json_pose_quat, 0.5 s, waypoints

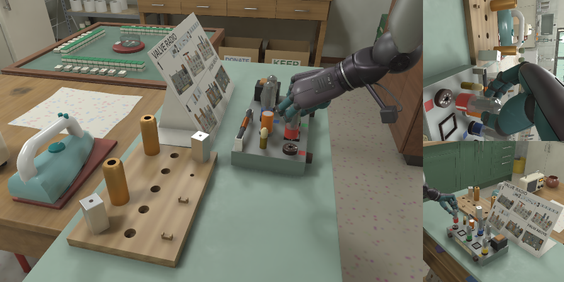R 453 -163 159, 29 -56 -77, 88 47 -2, 21, tips 15 28 124, 25 64 125, 7 65 125, -10 43 56, -22 42 51. Base. Camera 476 513 525, 21 -80 -56, -97 -24 -1
{"arm": {"position": [0.453, -0.163, 0.159], "rotation": [0.284, 0.481, 0.810, -0.180], "gripper": 0.021, "thumb": [0.015, 0.028, 0.124], "index": [0.025, 0.064, 0.125], "middle": [0.007, 0.065, 0.125], "ring": [-0.010, 0.043, 0.056], "little": [-0.022, 0.042, 0.051]}, "base": [0.000, 0.000, 0.000]}

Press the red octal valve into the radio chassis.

{"arm": {"position": [0.449, -0.167, 0.152], "rotation": [0.279, 0.497, 0.800, -0.191], "gripper": 0.006, "thumb": [0.020, 0.058, 0.113], "index": [0.022, 0.049, 0.120], "middle": [0.006, 0.050, 0.119], "ring": [-0.010, 0.044, 0.055], "little": [-0.021, 0.042, 0.051]}}
